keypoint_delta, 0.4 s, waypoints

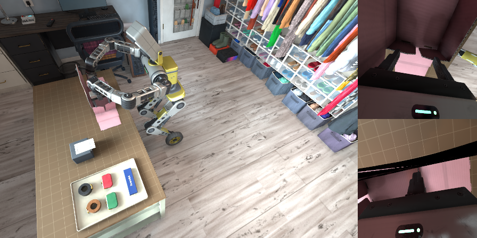R -657 1013 1077, -31 94 -17, -46 1 89, 0. L -503 1010 885, 0 100 1, 89 0 46, 85. Base. Camera 1104, 5 80 60, 100 -6 0

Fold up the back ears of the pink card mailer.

R498508500504502498500502506 L499516504504500501496499497 B500500500
